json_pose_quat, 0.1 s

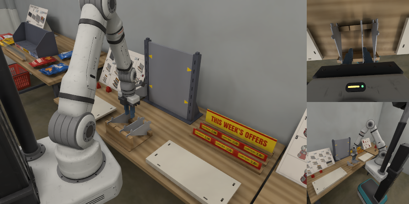R 380 256 137, 0 0 -100, 24 -97 0, 31. Base. Camera -27 -592 810, 46 71 -54, 84 -54 0
{"arm": {"position": [0.380, 0.256, 0.137], "rotation": [0.002, -0.993, -0.122, 0.001], "gripper": 0.031}, "base": [0.000, 0.000, 0.000]}

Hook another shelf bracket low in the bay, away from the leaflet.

{"arm": {"position": [0.373, 0.236, 0.125], "rotation": [-0.001, -0.993, -0.122, 0.002]}}
